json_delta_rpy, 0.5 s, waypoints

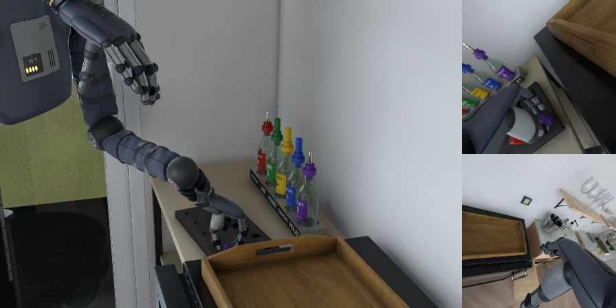R 456 -255 565, 0 0 -100, 100 0 0, 96, tips 15 -12 123, 21 106 124, 4 106 125, -13 107 122, -28 104 102. L 452 207 63, -1 0 -100, -77 -64 0, 23, tips 15 -28 125, 23 -66 125, 6 -66 126, -10 -41 66, -21 -39 60. Base. Camera 939 -1048 819, -33 87 -36, 93 36 0

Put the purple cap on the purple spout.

{"left": {"position": {"x": 0.1, "y": -0.1, "z": -6.1}, "rotation": {"roll": 0.0, "pitch": -0.1, "yaw": 0.0}, "grip": 0.00, "thumb": {"thumb_x": 0.1, "thumb_y": -9.2, "thumb_z": 0.0}, "index": {"index_x": 0.0, "index_y": 9.2, "index_z": 0.1}, "middle": {"middle_x": 0.0, "middle_y": 11.2, "middle_z": 0.1}, "little": {"little_x": 0.3, "little_y": -0.1, "little_z": 0.0}}}
